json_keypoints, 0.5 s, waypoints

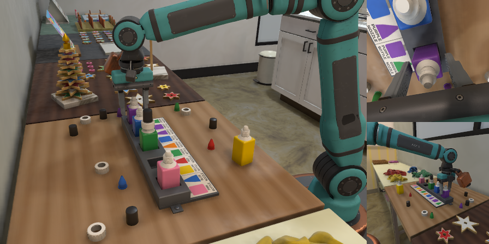R 753 -47 69, 0 0 -100, 97 23 0, 56. Base. Camera 717 821 454, -11 -89 -44, -99 12 2
{"arm": {"points": [753.7, -47.3, 188.9, 716.3, -56.1, 69.0, 790.6, -38.6, 68.8]}, "base": [0.0, 0.0, 0.000]}

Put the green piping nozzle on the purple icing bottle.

{"arm": {"points": [753.5, -47.3, 228.9, 716.3, -56.1, 108.9, 790.6, -38.6, 108.9]}}
